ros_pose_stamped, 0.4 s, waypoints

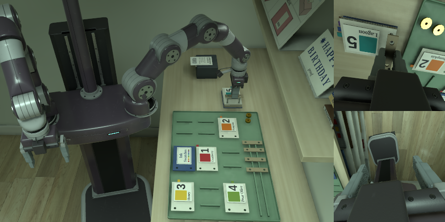R 326 -123 309, 0 0 -100, 0 -100 0, 94. L -98 640 79, 0 -1 -100, 98 -21 0, 19. Base. Camera 1040 133 1122, -72 12 -69, 18 98 -3
right_pose: {position: {x: 0.3258, y: -0.1230, z: 0.3088}, orientation: {x: 1.000, y: 0.000, z: 0.000, w: 0.000}}
right_gripper: {position: 0.0940}
left_pose: {position: {x: -0.0977, y: 0.6398, z: 0.0793}, orientation: {x: 0.778, y: 0.628, z: -0.003, w: 0.005}}
left_gripper: {position: 0.0192}
base: {forward: 0.0000, left: 0.0000, turn_left: 0.000}

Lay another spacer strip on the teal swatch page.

right_pose: {position: {x: 0.3258, y: -0.1230, z: 0.3088}, orientation: {x: 1.000, y: 0.000, z: -0.001, w: 0.001}}
left_pose: {position: {x: -0.0978, y: 0.6398, z: 0.0627}, orientation: {x: 0.778, y: 0.629, z: -0.003, w: 0.004}}
left_gripper: {position: 0.0165}
base: {forward: -0.0003, left: 0.0000, turn_left: 0.000}
